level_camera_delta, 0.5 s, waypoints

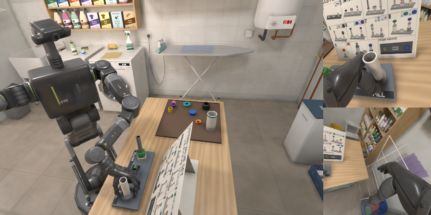R -464 335 313, 0 100 0, 59 0 -81, 96, tips 15 -12 123, 21 106 124, 4 106 125, -13 107 122, -28 104 102. L -198 761 444, 8 92 -39, -98 0 -19, 59, tips 15 -10 124, 24 -84 125, 6 -84 125, -10 -40 66, -22 -38 59. Base. Camera 1654, -3 57 82, 100 6 0

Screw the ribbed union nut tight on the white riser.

R500500501500500500500 L497500502501447500501t500500500i500500500m500500500r500500500l500500500 B500500500
